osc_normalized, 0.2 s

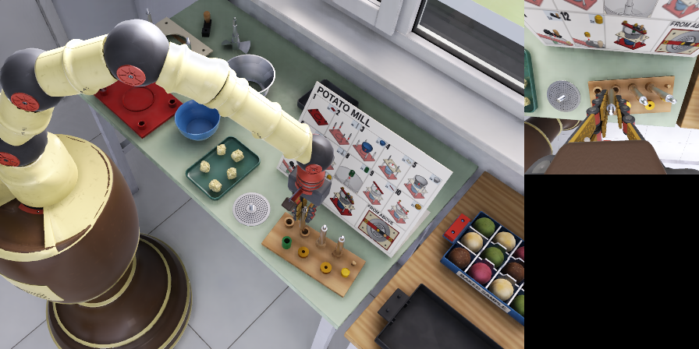R 196 -634 115, 0 0 -100, -30 -95 -1, 14. Base. Camera -400 -725 1254, 50 17 -85, 33 -94 0

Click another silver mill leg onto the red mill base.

[0.094, 0.165, 0.068, 0.001, 0.002, -0.063, 0.87, 0.000, 0.000, 0.000]
